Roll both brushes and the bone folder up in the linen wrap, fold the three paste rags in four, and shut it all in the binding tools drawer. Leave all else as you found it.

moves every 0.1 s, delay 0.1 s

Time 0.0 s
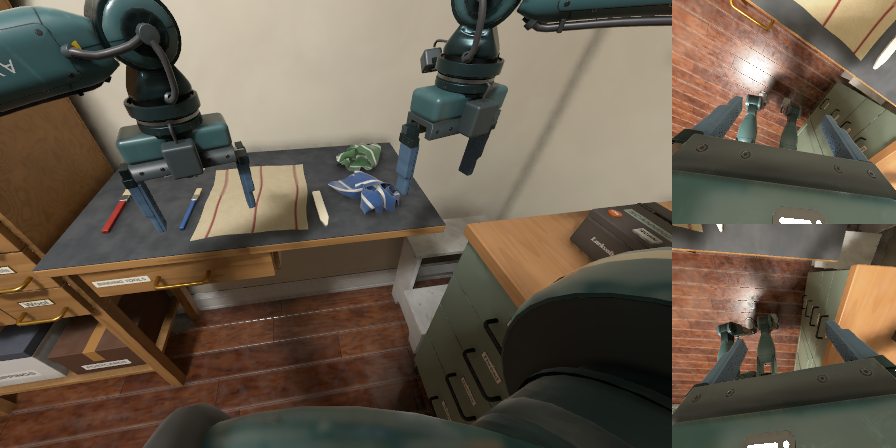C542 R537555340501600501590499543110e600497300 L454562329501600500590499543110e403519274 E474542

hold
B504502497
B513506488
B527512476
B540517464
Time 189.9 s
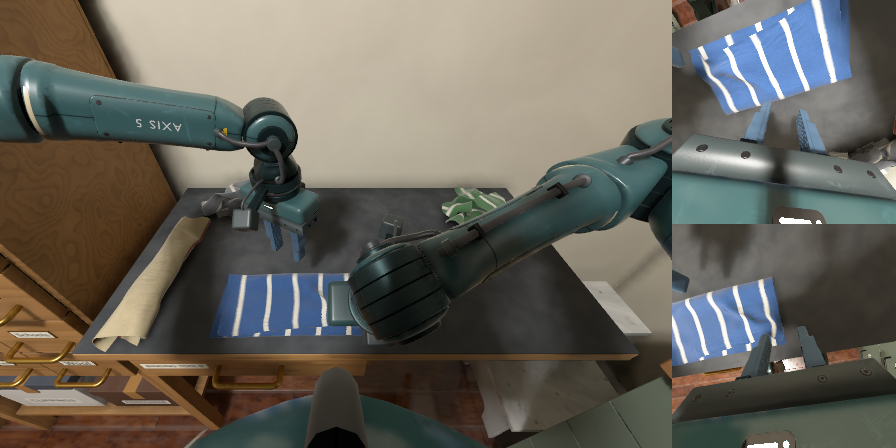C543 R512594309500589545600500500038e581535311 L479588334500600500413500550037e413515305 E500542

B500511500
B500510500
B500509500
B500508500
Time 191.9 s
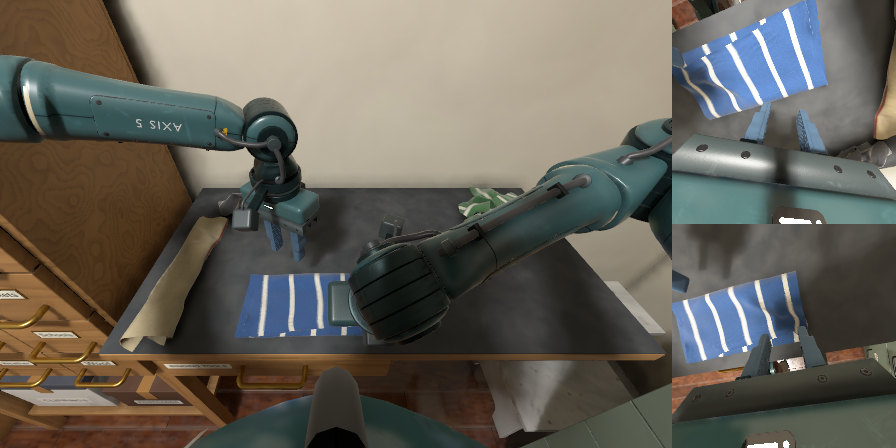C543 R512594309500589545600500500038e581535311 L479588334500600500413500550037e412515305 E500542

B500505500
B500505500
B500505500
B500506500
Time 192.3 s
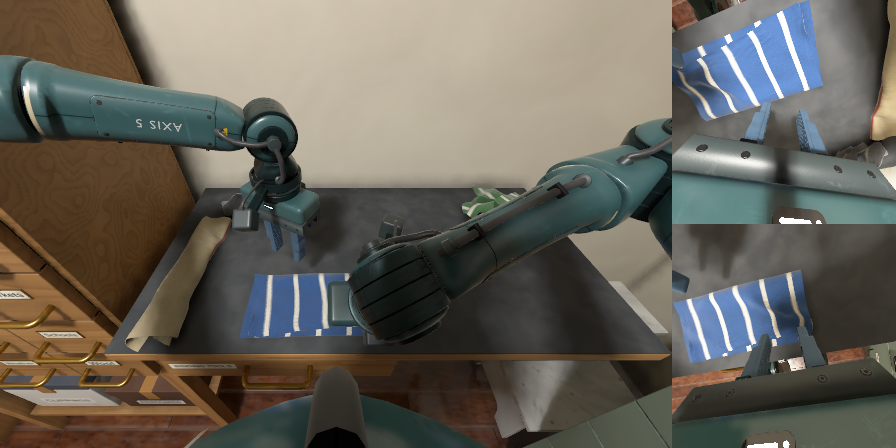C543 R512594309500589545600500500038e581535311 L479588334500600500414500550037e412515305 E500542

B500506500
B500506500
L497501501 B500494500
B500486500
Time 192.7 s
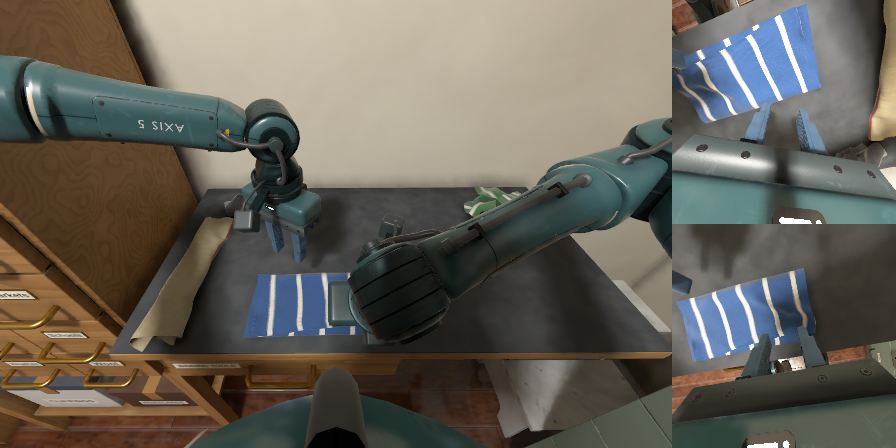C542 R511593309500589546600500500038e579535311 L479588334500600500414500551037e411516306 E500542

B500487501
hold
hold
hold
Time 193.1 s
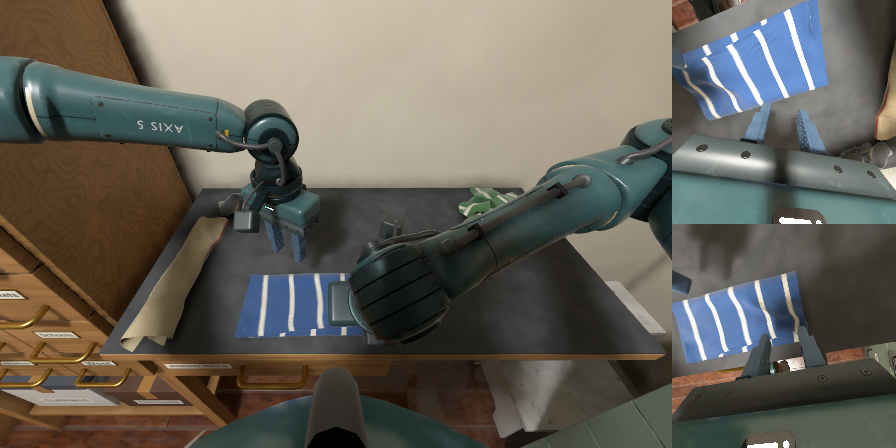C543 R512594309500589545600500500038e581535311 L480589334500600500413500550037e412515305 E500542

hold
hold
hold
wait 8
R490503501 L505505498498493501500
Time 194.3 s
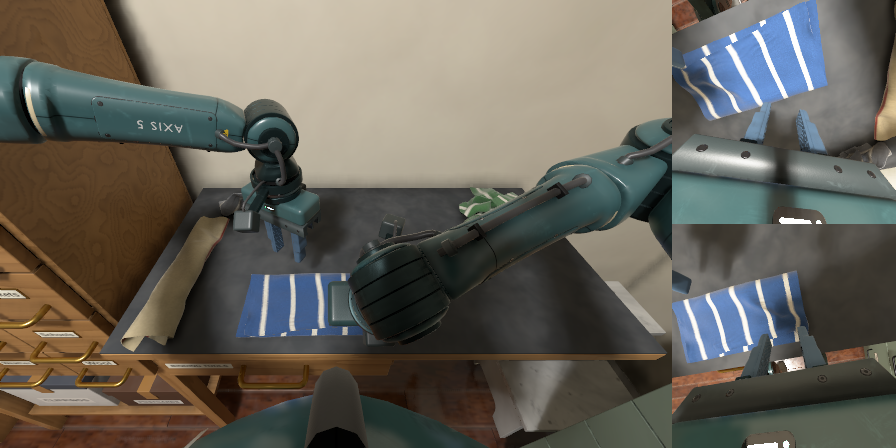C543 R512594309500589545600500500038e581535311 L480589334500600500413500550037e412515305 E500542

R479505503 L509510497496485501500
R474506504 L511514496495482501500
R474506503 L511513496496482501500
R474506503 L512513496496482502500
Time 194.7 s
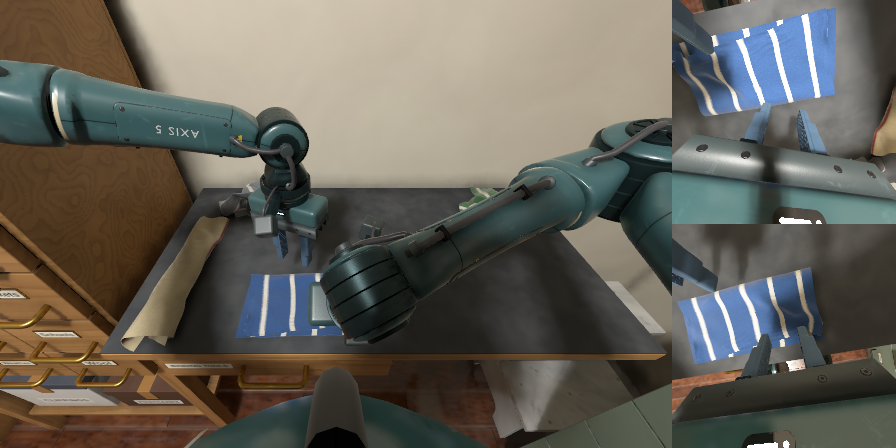C543 R505595310500589545600500500038e573536313 L483592333499600495406501535037e416517307 E500542

R474506503 L512512496495482502500
R474506504 L512513496495482501500
R476505503e478502502 L511512496496484501500
R485503502e486500501 L507508498498490501500
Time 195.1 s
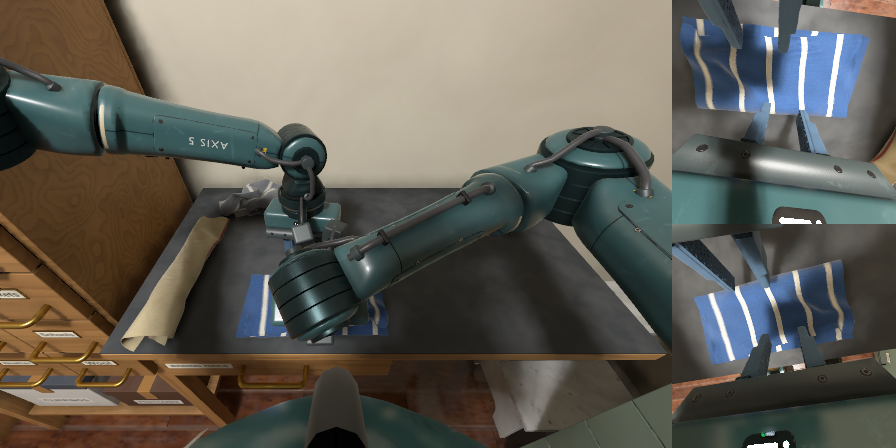C543 R494598312500589545600500500038e562539315 L488597331499599488400500509037e422520310 E500542

Re496499500 L503503499499496500500
hold
R500500500
hold
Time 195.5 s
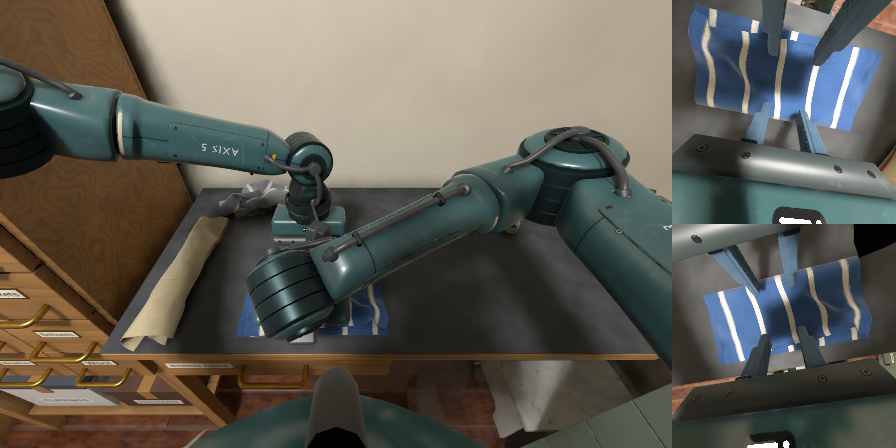C543 R490599312500589545600500500038e558539315 L489599330500599486400500500037e424521311 E500542

R500500500500501500500
R500500501 L500500501
R500500503 L500500504 B497500500
R500500506 L500500507 B494500500
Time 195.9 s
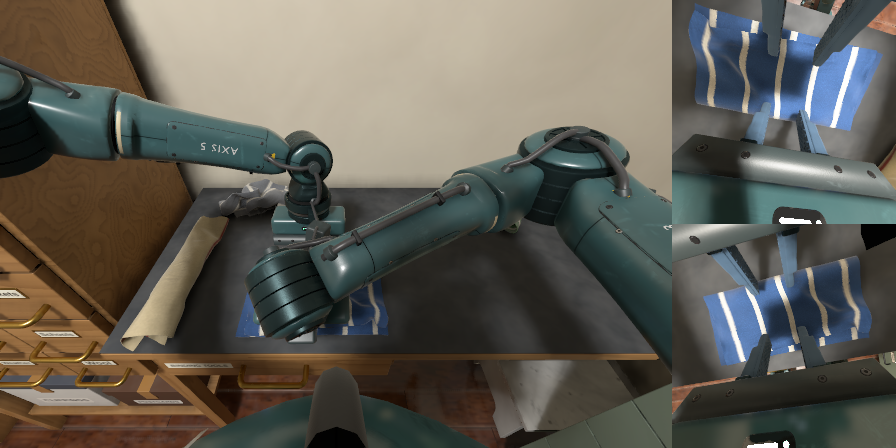C543 R490598312500589545600500499038e558539315 L489599331500599486400500500037e424521311 E500542

R500500509 L500499508 B491500500
R500500512 L500499511 B488500500
R500500514 L500500513 B486500500
R500500514 L500501514 B485500500
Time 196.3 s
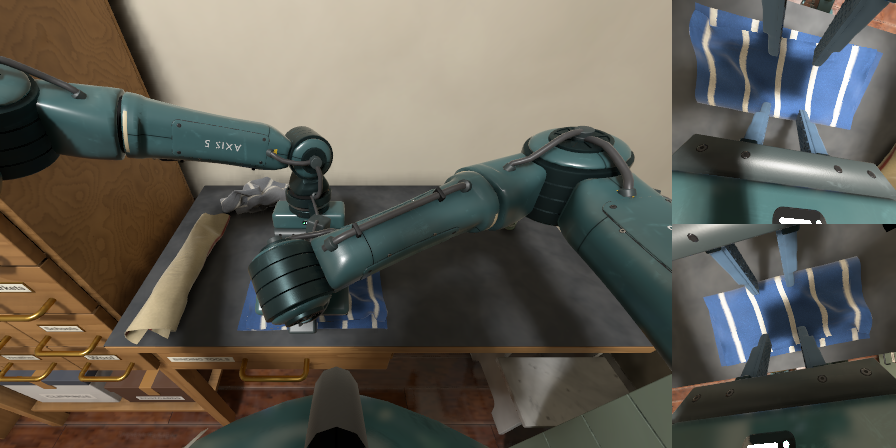C543 R490598316500589545600500499038e560539315 L489599334500599486400500500037e425522311 E500542

R500500514 L500501514 B485500500
R500500514 L500500514 B486500500
R500500513 L500499513 B487500500
R500500511 L500500512 B489500500
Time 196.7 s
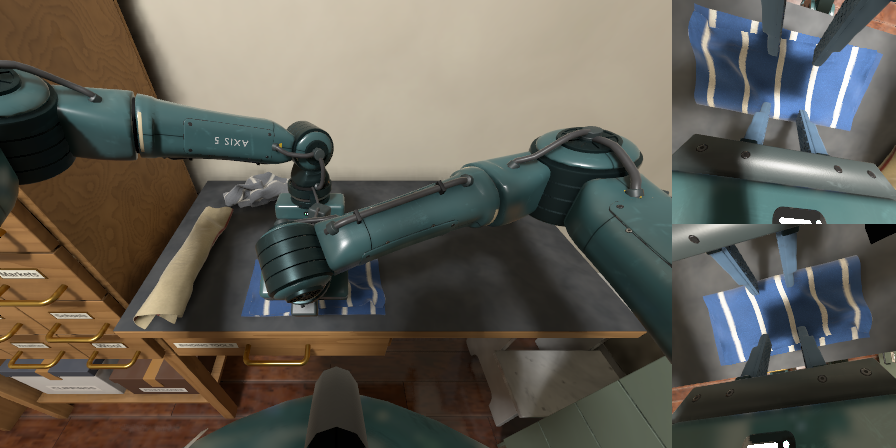C543 R490598322500589545600500499038e561539315 L489599340500599486400500500037e427524312 E500542

R500500509 L500501509 B491500500
R500500506 L500501506 B494500500
R500500504 L500500503
hold
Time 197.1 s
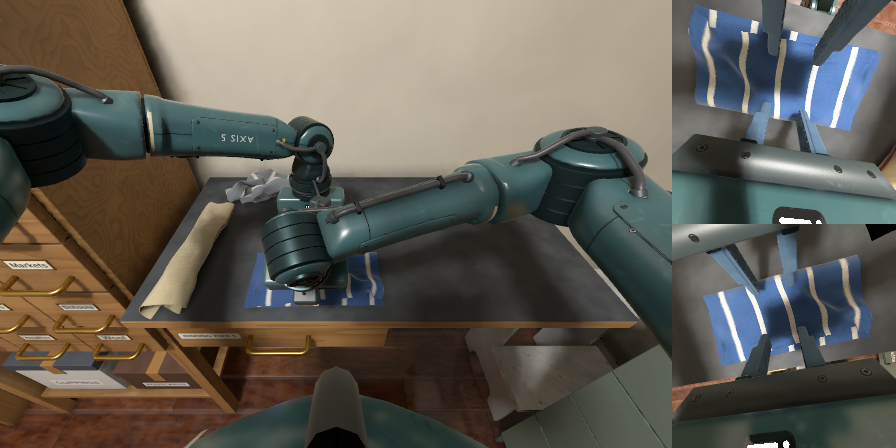C543 R490598326500589545600500499038e562539315 L489599344500599486400500500037e428525313 E500542

hold
hold
L500500500
hold
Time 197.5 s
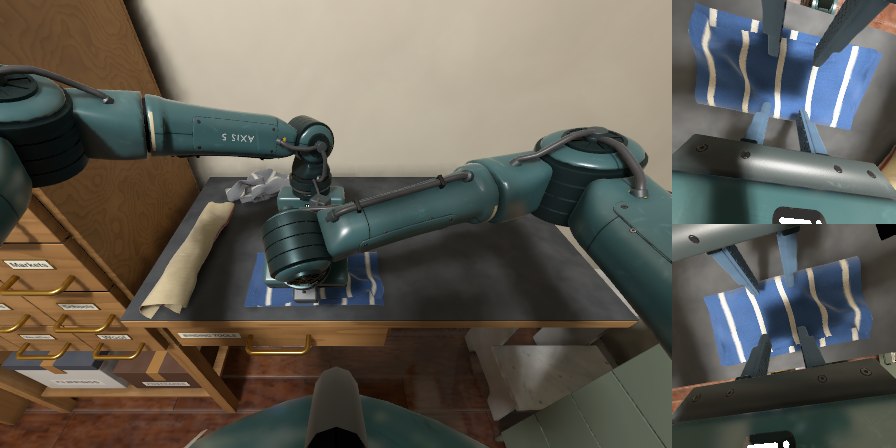C543 R490598326500589545600500499038e562539315 L489599344500599486400500500037e428525313 E500542

hold
R501503500 L501503499
R502507500 L502507499
R502509500 L503509499
R502508500 L503508499
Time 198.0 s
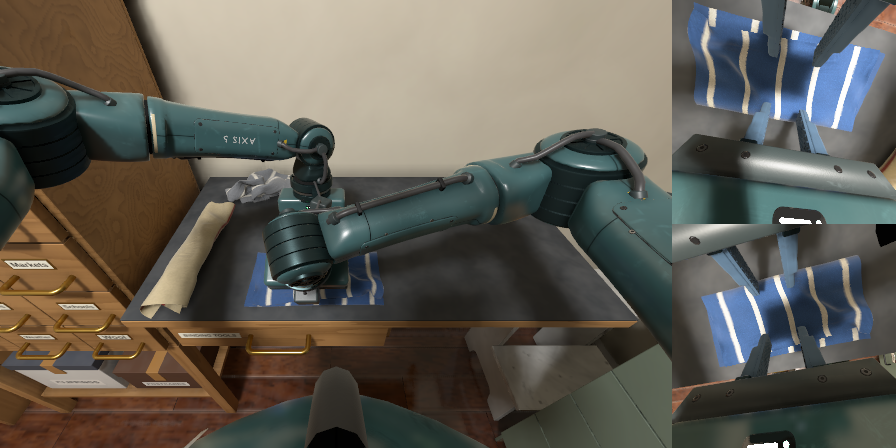C543 R491600326500589545600500499038e563540315 L490600344500599486400500500037e429525313 E500542

R502508500 L503508498
R502508500 L503509498
R502508500 L503509499
R502507500 L502508499
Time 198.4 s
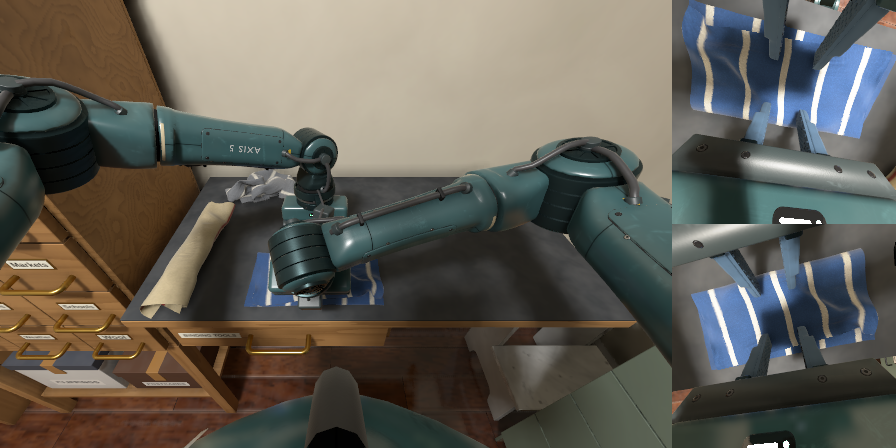C543 R492603326500589545600500499038e563542315 L491604343500599486400500500037e430527314 E500542

R502505500
L501503499
hold
hold
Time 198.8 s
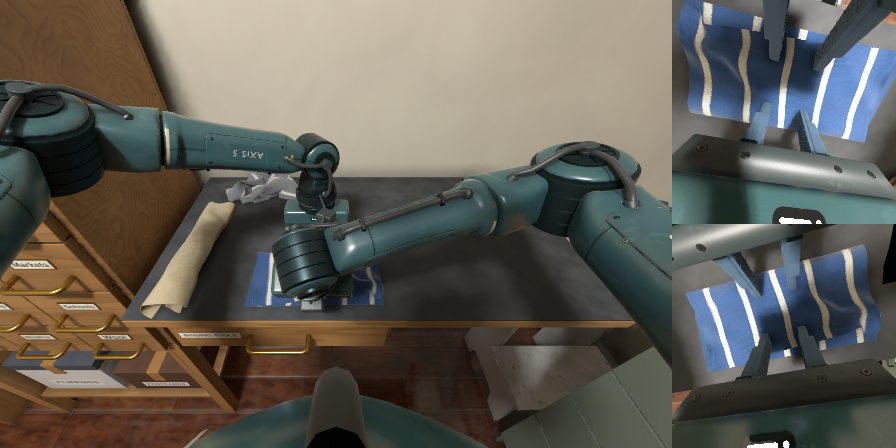C543 R492604326500589546600500500038e564543315 L492605343500599486400500500037e431528314 E500542

R501503500499500500495 L500503499500500500495
hold
R501502499500500499495 L500502500499500500495
L500502500499500500495
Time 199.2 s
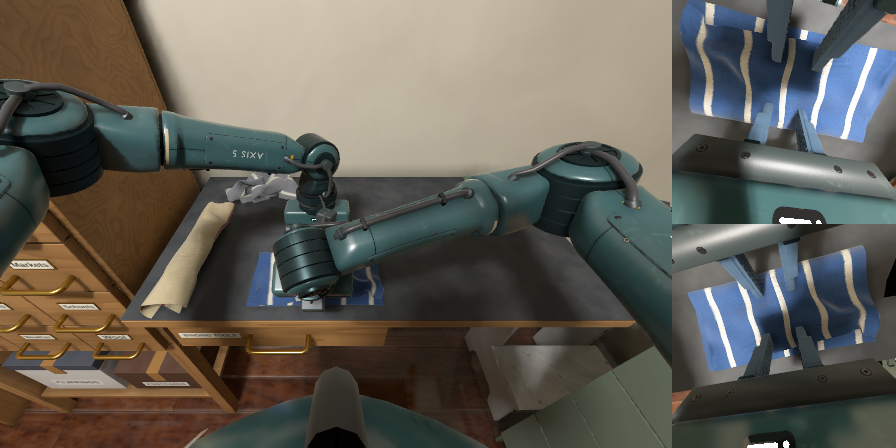C543 R492604326500589546600501499030e564543315 L492605343500599487400500500030e430528314 E500542

R500502500499500500495 L500502500499500500495
L500502500500500500495
R500503500499500500495 L500502500500500500495
L499502500500500500495
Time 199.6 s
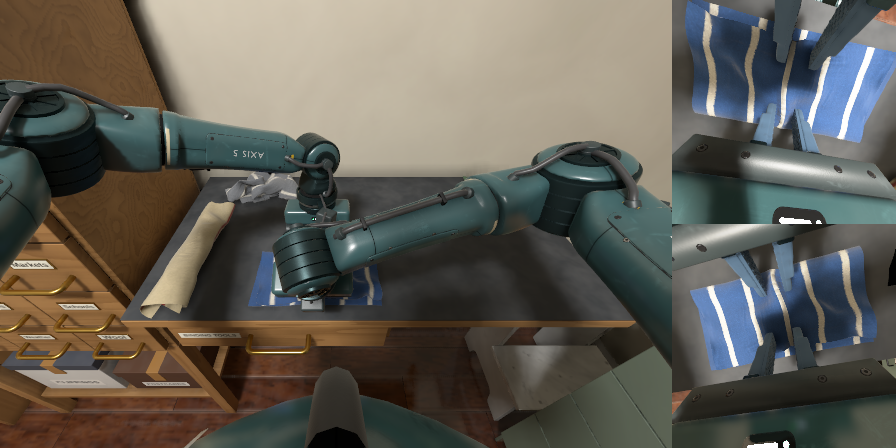C543 R492604326500589545600500499022e564543315 L492605343500599486400500500021e431528314 E500542

R500502500500500499495 L499502500499500500495
L499502500499500500495
R500502500500500500495 L500502500500500500495
L500502500500500501495
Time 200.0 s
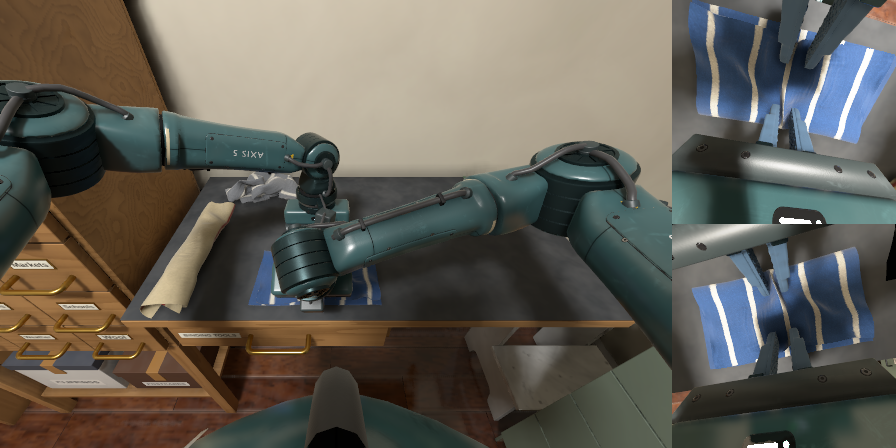C543 R492604326500589546600500499014e564543315 L492605343501599486400501500013e431528314 E500542

R500502500499500500496
L499502500500500500497
R500502499500500500497
L499502500500500500497
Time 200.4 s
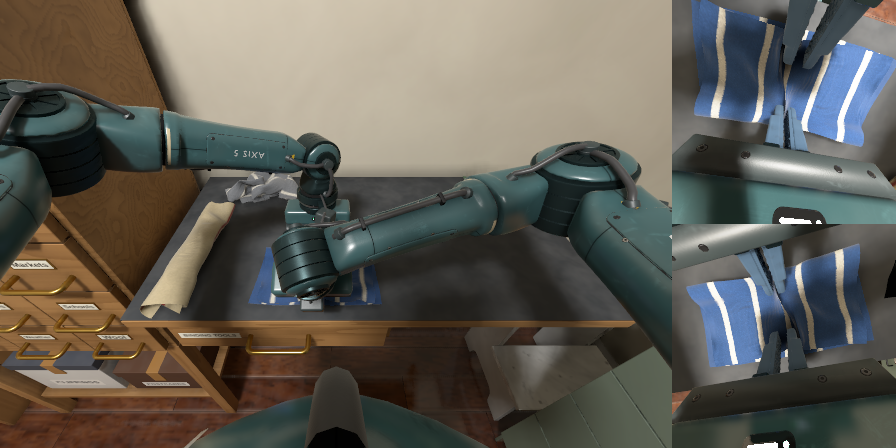C543 R492604326500589546600500499010e564543315 L492605343500599487400500500004e431528314 E500542

R501502500499500500497
L500502500499500500504
R500502500499500500497
hold
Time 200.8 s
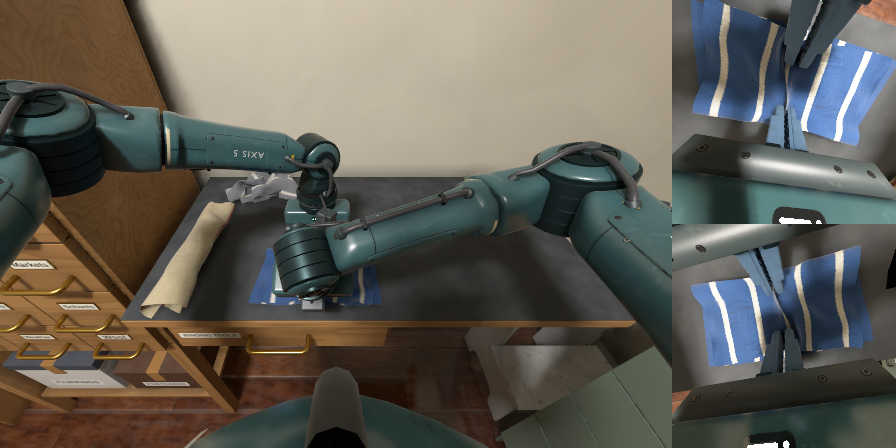C543 R492604326500589545600500499003e564543315 L492605343500599486400500500003e431528314 E500542

R500502499500500500504
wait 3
R500500500500500500500 L500500500
hold
hold
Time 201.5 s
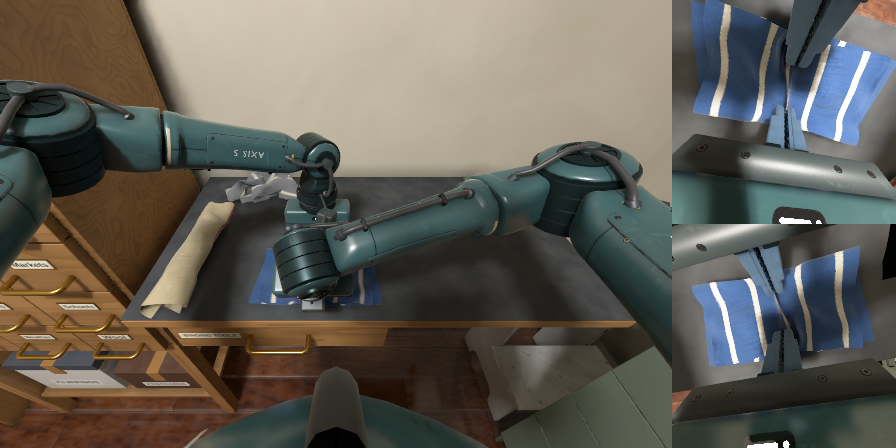C543 R492604326500589546600501499003e564543314 L492605343500599486400500500003e431528314 E500542

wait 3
R500501500500500500497 L500501500500500500497
hold
hold
R500501500500500500507 L500500500500500500507
hold
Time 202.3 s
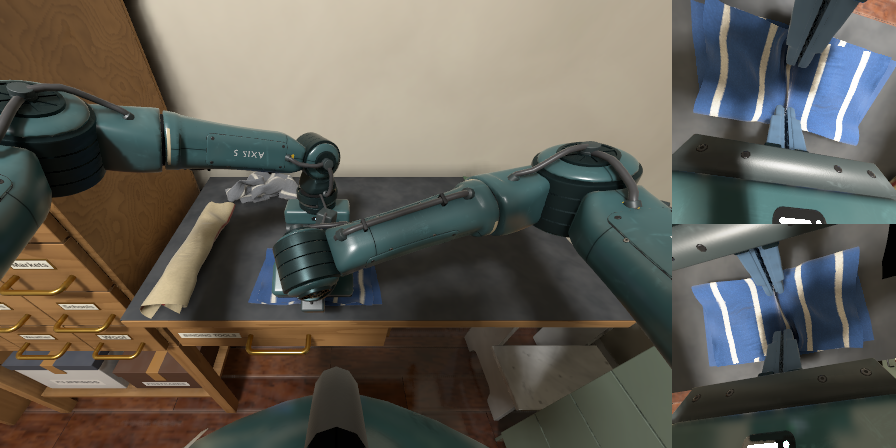C543 R492604326500589546600501499002e564543314 L492605343500599486400500500002e431528314 E500542

hold
L500501501
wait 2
R500496500 L500495500
R500490500499500500500 L500490500
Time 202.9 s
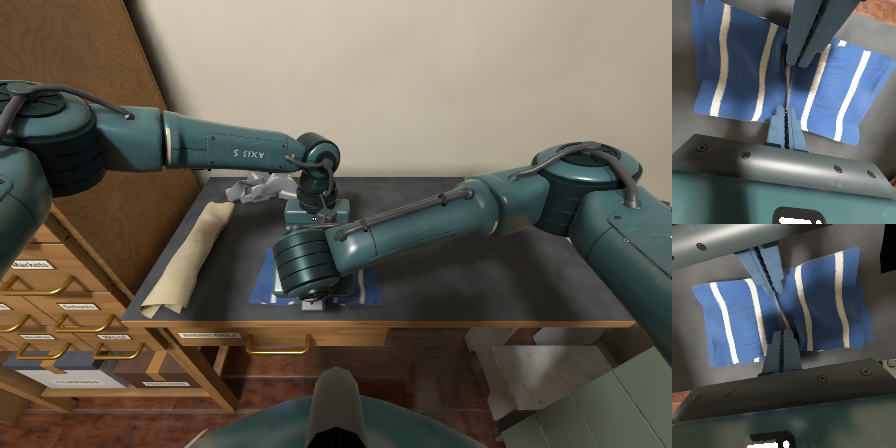C543 R492604326500589546600501499003e564543314 L492605343500599486400500500002e431528314 E500542

R500487500 L499487500
R500487500 L499487500
R499487500 L499488500
R499487501 L500487500
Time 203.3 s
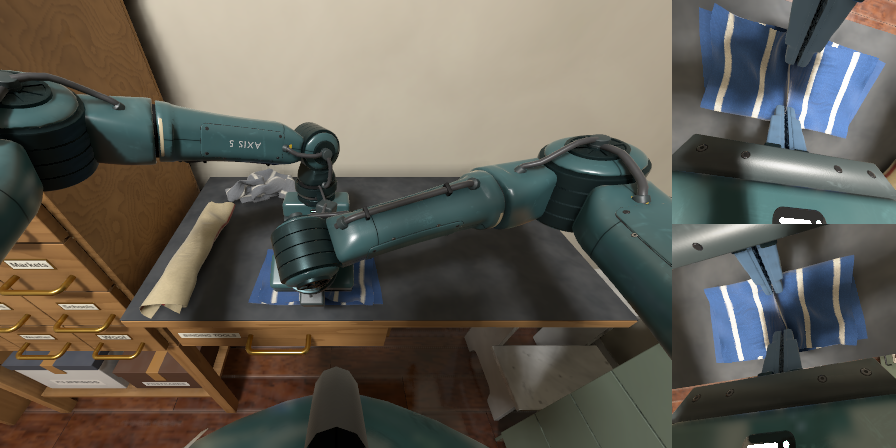C543 R492600326500589545600501499003e565541314 L492601343500599486400500500002e430526313 E500542

R500488500 L500487500
R500489500500500499500 L500488500
R500493500 L500493500
R499497500
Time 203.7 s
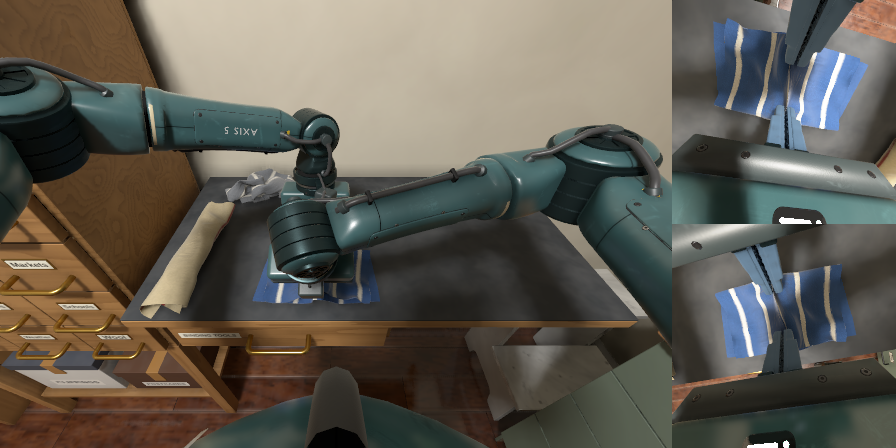C543 R492595326500589546600500500003e565538314 L492595343500599486400500500002e429523313 E500542

hold
R500500500
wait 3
R501499501
hold
R500500500
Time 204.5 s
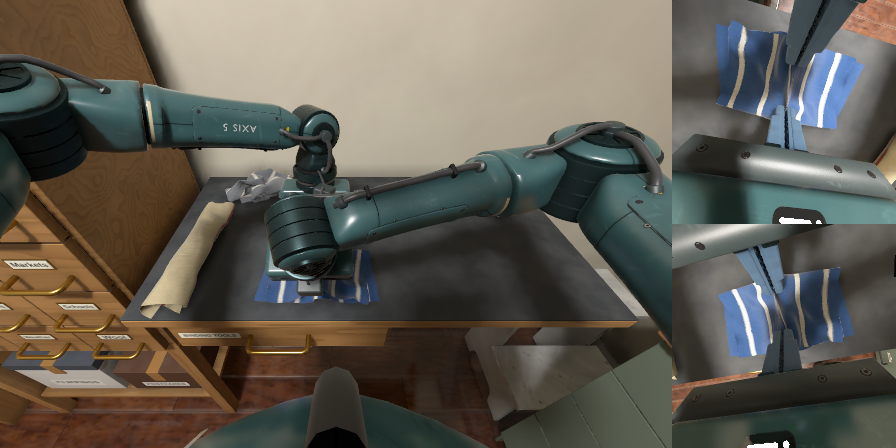C543 R492594326500589546600500500003e565537314 L492595343500599486400500500002e429523313 E500542

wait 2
R500500500
hold
R500497500 L499497500
R499491500 L498491500
R498486500 L498486500
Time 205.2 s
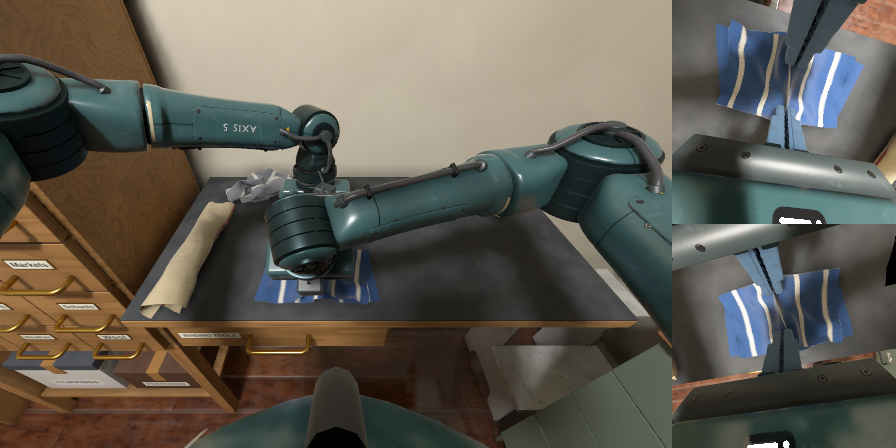C543 R492593326500589546600500500003e565537314 L491594343500599486400500500002e429523312 E500542

R498485500 L498485500
R498485500e498488499 L499485501
R498485501 L499485501
R498485500 L498485500
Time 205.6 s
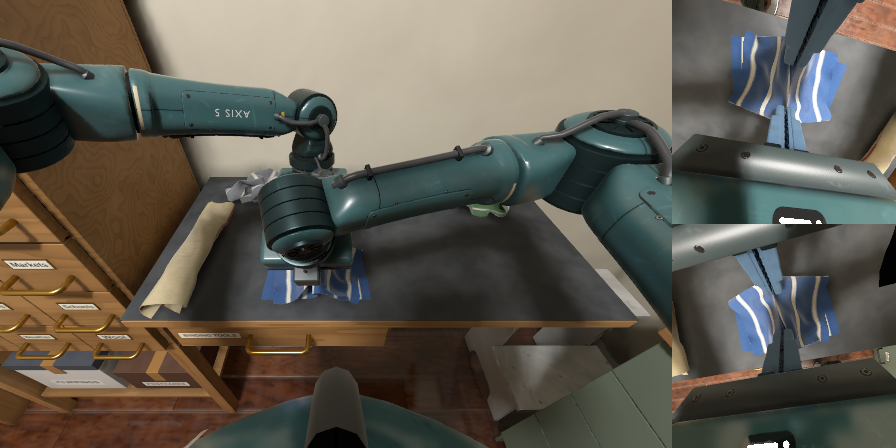C543 R491587326500589546600500500003e564533314 L491588343500599486400500500002e428520312 E500542

R498485500 L498485500
R499485500 L498485500
R499485500 L499485500
R498485501 L498485500
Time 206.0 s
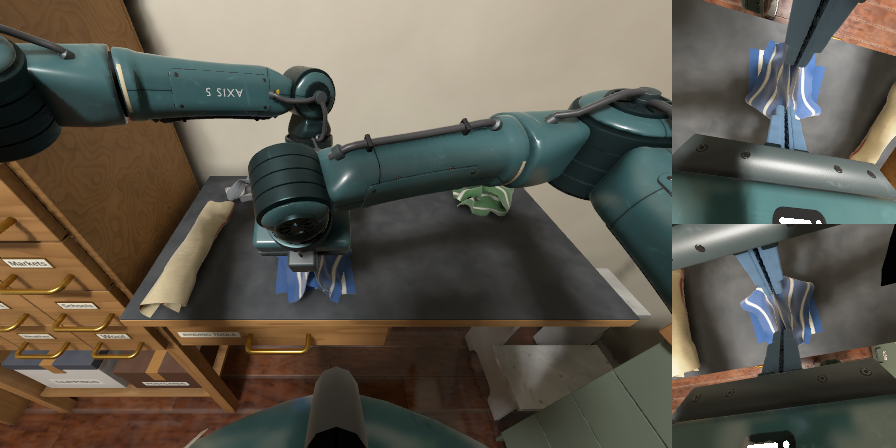C543 R491580326500589546600500500003e564529314 L490581343500599486400500500002e427517311 E500542

R498486501 L498485500
R498489500 L498489500
R499494500 L499495500
hold
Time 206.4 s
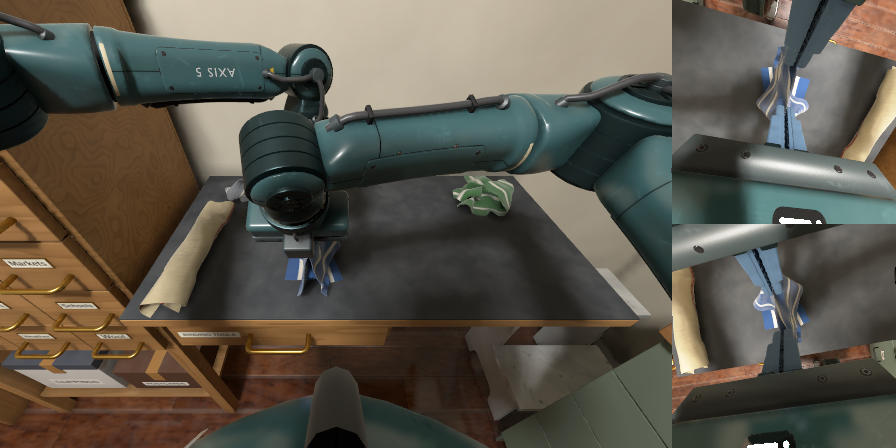C543 R490575326500589546600500500003e563527314 L489575343500599486400500500002e427514310 E500542

hold
L501500500
hold
hold
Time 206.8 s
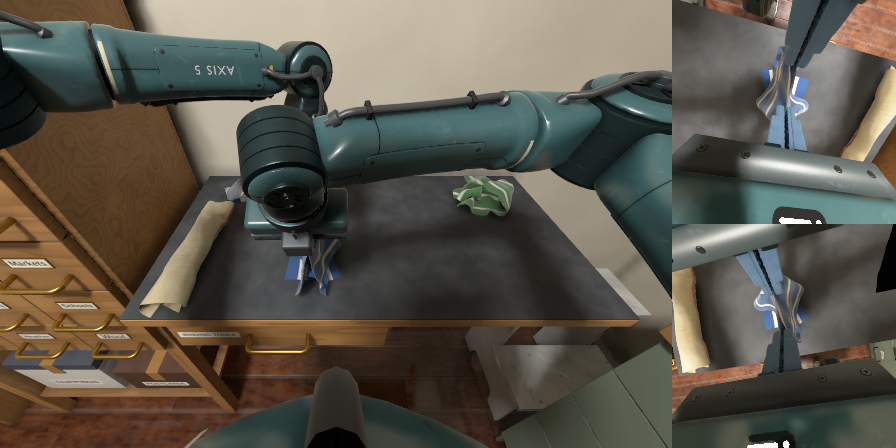C543 R490574326500589546600500500003e563526313 L489575343500599486400500500002e427514310 E500542

hold
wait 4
L500500500501500500538
hold
hold
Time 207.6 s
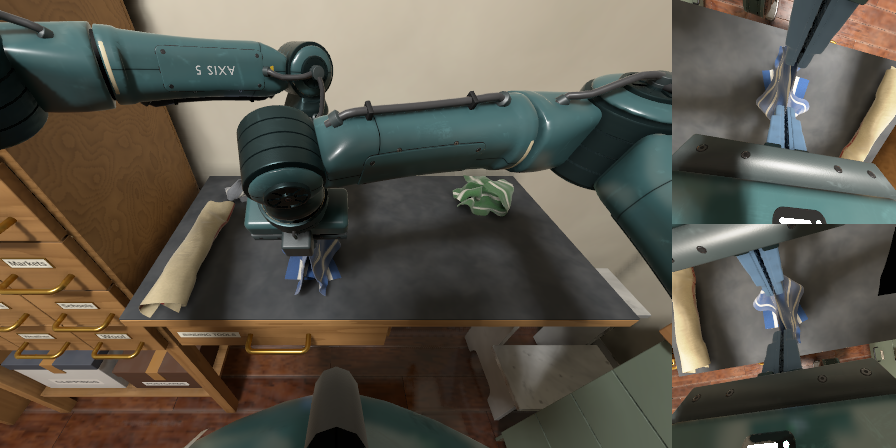C543 R490574326500589546600500500003e563526313 L489575343500599486400500500006e427514309 E500542

hold
hold
hold
hold
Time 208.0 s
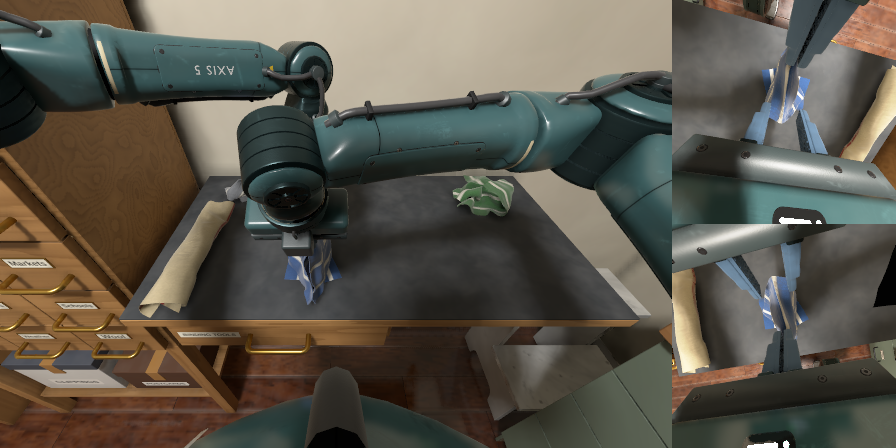C543 R490574326500589546600500500003e563526313 L489575343500599487400500500040e427514309 E500542

hold
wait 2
R503497500 L496492504502501500500
R506493500 L493484509505503500500e496488496
R508491500 L492479512506504500500
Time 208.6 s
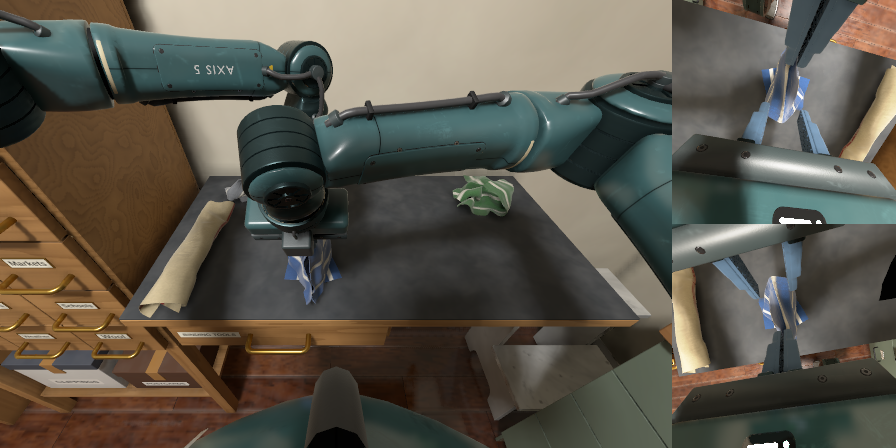C543 R490574326500589546600500500003e563526313 L489574344500599487400500501040e426513309 E500542

R507491500 L493480511506504500500
R507492500 L492481511506504500500
R508490501499501500500 L492481510507505500500
R509487503499504500500 L493486506507508499500
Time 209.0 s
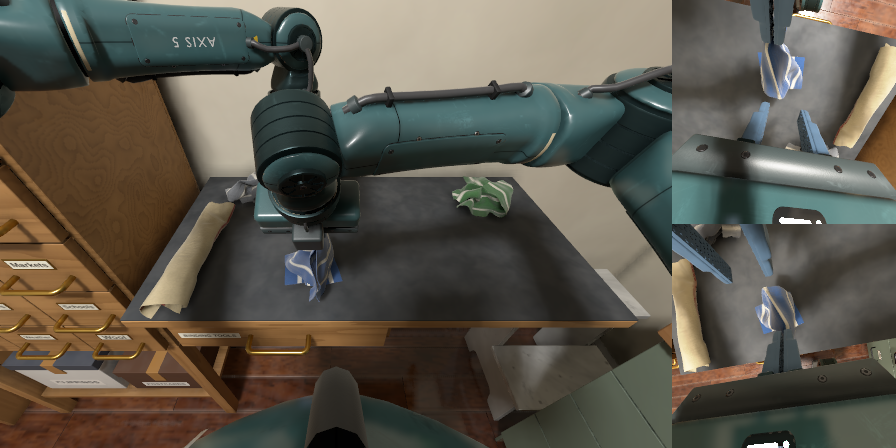C543 R493571326500589546600500500003e567525313 L485567348500600496400500507040e424509307 E500542

R510484506498508500500 L494492501506512498500
R511483507498510500500 L495495499505514497500
R511482508498510500500e505483495 L495495499505514497500
R511482508498510500500e505477493 L495495498505514498500
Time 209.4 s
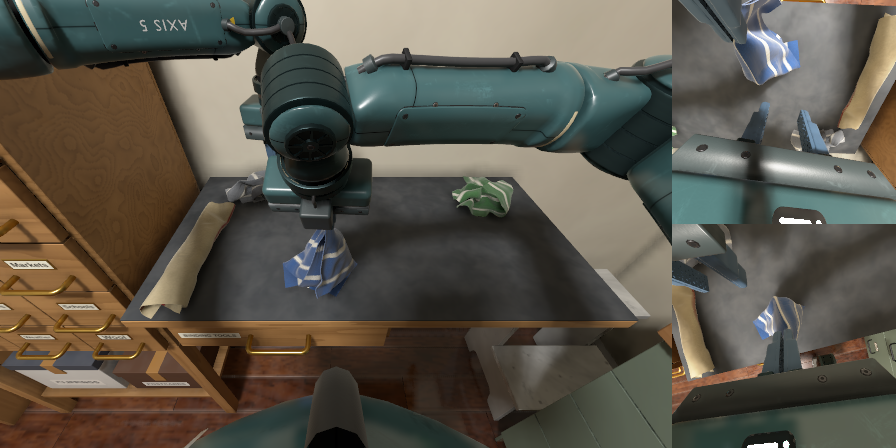C543 R497565328504590543600500490003e569523312 L483562350502600505402501522040e419508305 E500542

R511482508498510500500e505479493 L495495497506514498500
R511483507498510500500e505481493 L495495498506514498500
R511483507498510500500e504480492 L495495498505514498500
R511482508499510500500e503484493 L496495498505513497500
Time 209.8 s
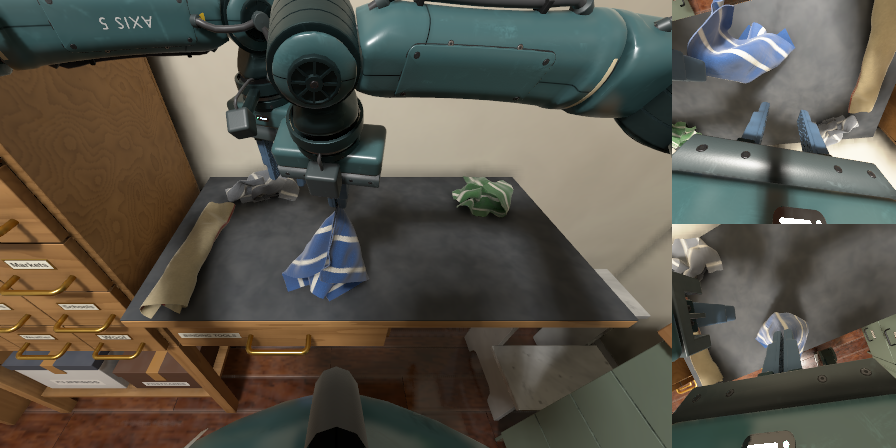C543 R502557331509591539597500476003e571514309 L481560349507599513409502541040e413508302 E500542

R511482508499510500500e503488494 L496495498505513497500
R511482507498510500500e503486493 L495496498505514498500
R511483507498510501500e502482491 L495495498505514498500
R509484507498512501500e500484492 L495496498505514497500
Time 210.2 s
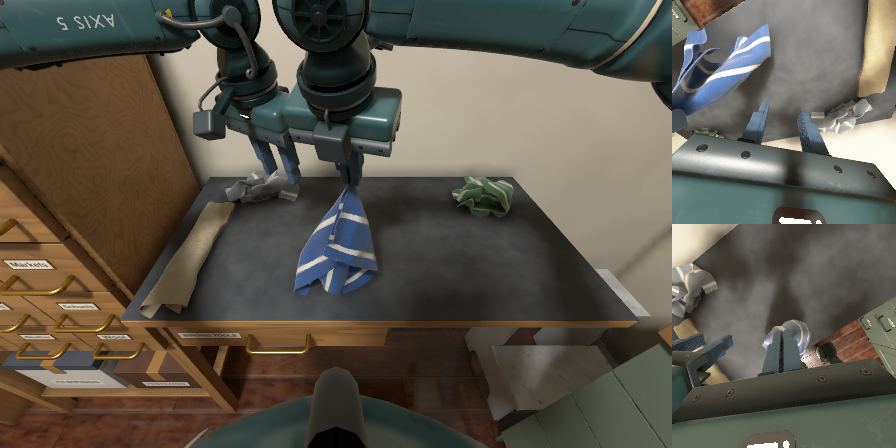C543 R507550334515592535593500463003e572507306 L479558348514597518419501559040e407509300 E500542

R508485506498514501500e498485492 L495498498504514496500
R507486505497514502500e497484492 L495498498502514496500
R507486505497514502500e498486492 L495498498502514496500
R508486505498514502500e497487492 L496498497503514496500
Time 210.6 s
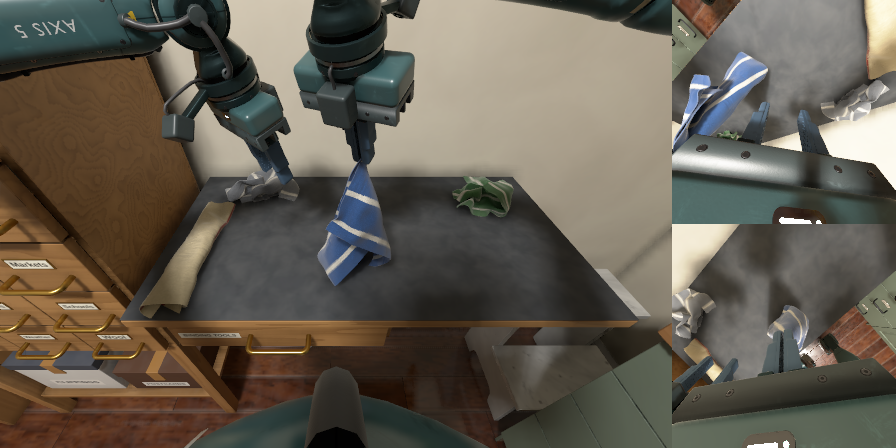C543 R510543337518594529584500446003e572501303 L477557347523595520433501574040e400511297 E500542

R507486505498514502500e496486492 L496498497503514496500
R507485504498515502500e496488493 L496497497502515496500
R507486504497515502500e495488493 L495497498502515496500
R507486505497514502500e494488492 L495498498502514496500
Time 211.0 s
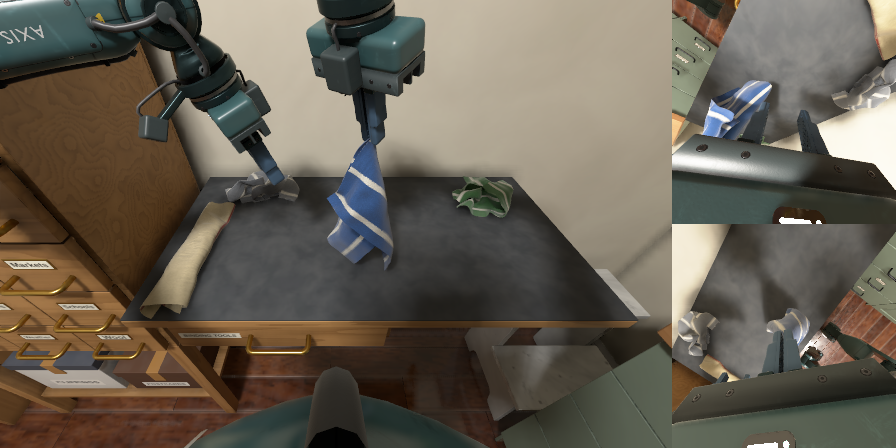C543 R513537339520595522571501430003e570495300 L475556346532593518450501586040e395515295 E500542

R506486505498513502500e494490494 L495498498503513496500
R504491503499508501500 L497499498502508497500
R502497501500503500500
hold
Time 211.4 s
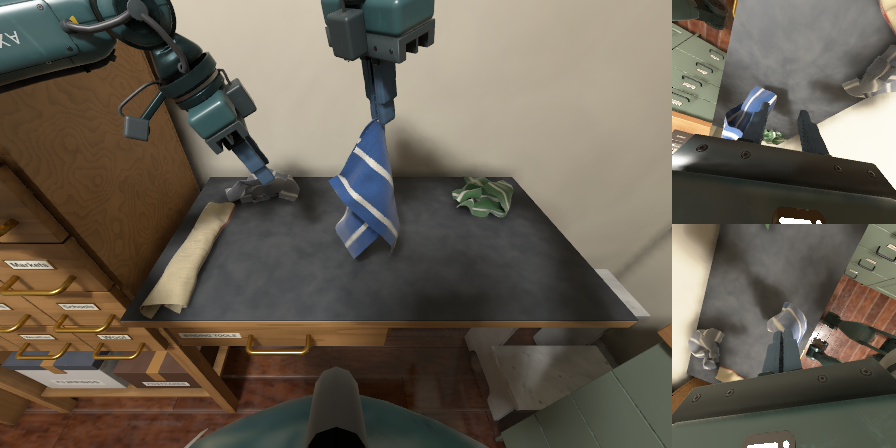C543 R515532340521597515558500418003e568492297 L473555345540590515466500594040e392519293 E500542

hold
hold
hold
hold
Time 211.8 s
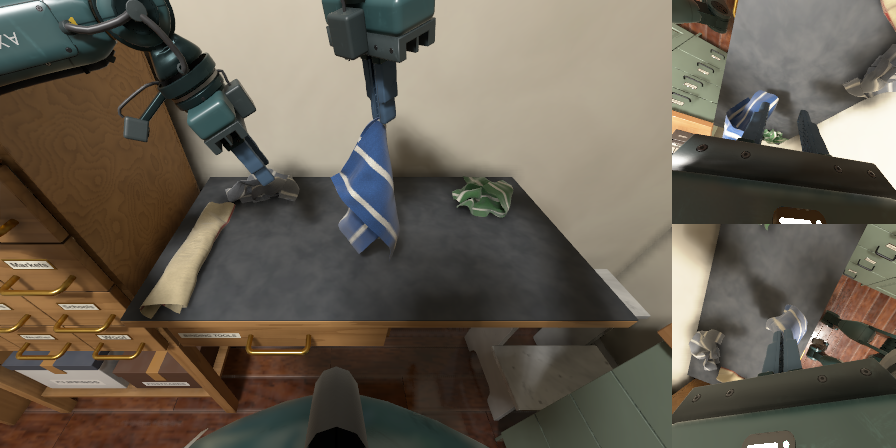C543 R516532340521597515557500418003e568492297 L473555345540590515466500594040e391519293 E500542

hold
hold
B501496500
B504488500
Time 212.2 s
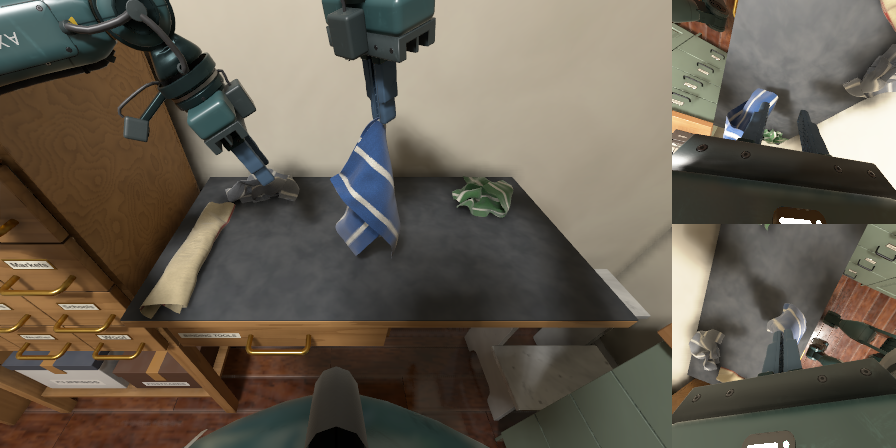C543 R516532340521597515557500418003e568492297 L473555345540590515466500594040e391519293 E500542

B507479500
B509473500
B510469500
B511468500
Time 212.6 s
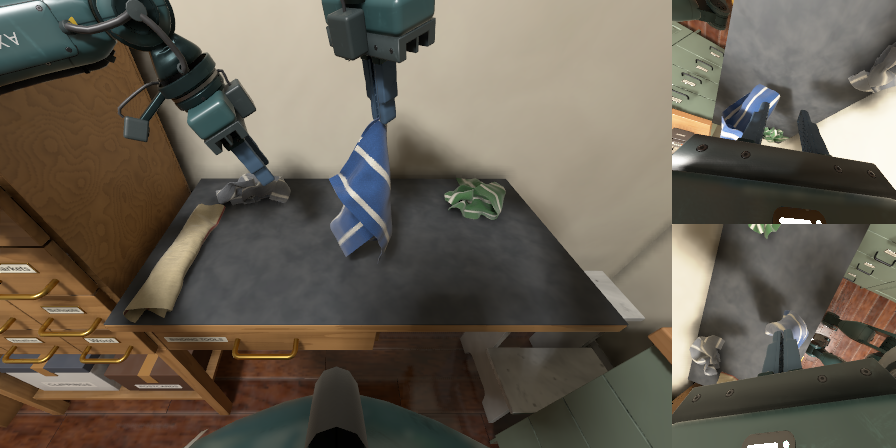C543 R516532340521597515557500418003e568492297 L473555345540590515466500594040e391519293 E500542

B510470499
B509475499
B506482500
B503490500
